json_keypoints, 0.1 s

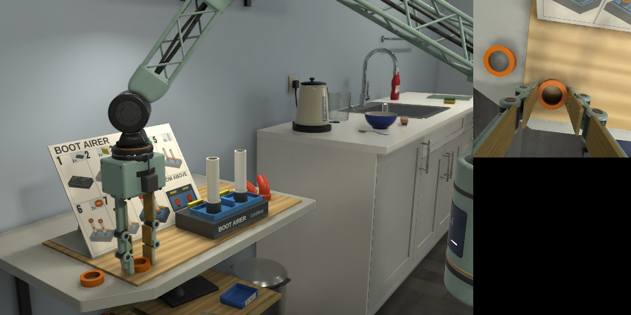R 883 251 35, 0 0 -100, -47 -88 0, 50. Base. Camera 486 1211 518, 17 -96 -24, -99 -17 0
{"arm": {"points": [882.4, 251.0, 154.9, 899.0, 281.9, 35.0, 866.3, 220.5, 34.8]}, "base": [0.0, 0.0, 0.000]}

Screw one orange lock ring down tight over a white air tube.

{"arm": {"points": [881.7, 250.4, 160.9, 896.4, 277.2, 41.0, 868.1, 224.1, 40.8]}, "base": [0.0, -0.2, 0.000]}
